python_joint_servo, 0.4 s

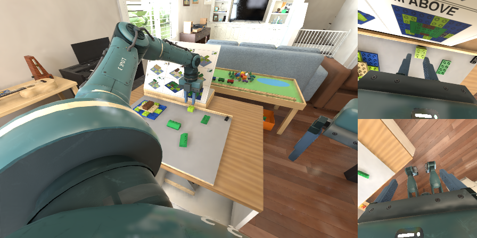R joints 104 17 -77 105 -72 103 -88, 353 -8 247, 0 0 -100, 0 -100 0, 110. L joints -61 127 29 63 125 -68 18, 507 518 72, 1 -1 -100, 41 -91 1, 32. Torso joints 327. Base. Head 52 40. Camera 82 67 465, 47 60 -64, 79 -61 0
right.servo_j([1.822, 0.292, -1.336, 1.828, -1.254, 1.797, -1.540])
right.gripper.move(0.110)
left.servo_j([-1.058, 2.210, 0.510, 1.098, 2.178, -1.185, 0.307])
left.gripper.move(0.032)
torso.move(0.327)
base.move(0.000, 0.000, 0.000)
head.move(0.910, 0.700)

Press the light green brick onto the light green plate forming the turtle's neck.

right.servo_j([1.821, 0.293, -1.336, 1.828, -1.254, 1.797, -1.541])
left.servo_j([-1.108, 2.246, 0.533, 1.063, 2.201, -1.173, 0.307])
